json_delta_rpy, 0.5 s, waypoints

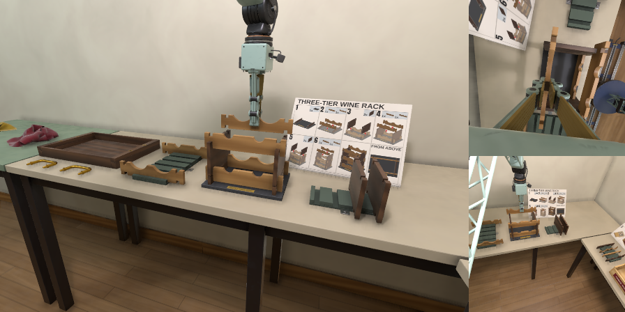R 923 -306 211, 0 0 -100, -100 -2 0, 11. Base. Camera 80 -531 377, 89 32 -33, 34 -94 1

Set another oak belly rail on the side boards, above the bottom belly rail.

{"arm": {"position": {"x": -0.9, "y": 1.8, "z": -9.2}, "rotation": {"roll": 0.0, "pitch": -0.1, "yaw": 0.0}, "grip": 0.00}, "base": {"forward": 0.0, "left": 0.1, "turn_left": 0.0}}
